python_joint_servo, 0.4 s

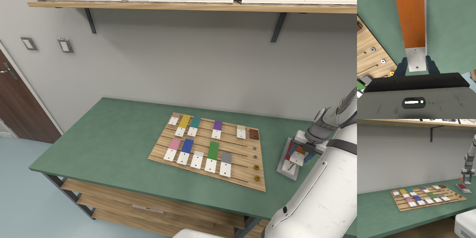R joints 32 33 98 0 49 -4, 533 -292 109, 1 0 -100, -47 -88 0, 49. Torso joints 507. Base. Camera 7 166 698, 75 15 -65, 19 -98 0
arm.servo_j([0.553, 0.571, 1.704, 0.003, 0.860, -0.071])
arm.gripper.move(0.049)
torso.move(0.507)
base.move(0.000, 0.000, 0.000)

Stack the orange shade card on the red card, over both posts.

arm.servo_j([0.552, 0.577, 1.710, 0.004, 0.848, -0.069])
arm.gripper.move(0.038)
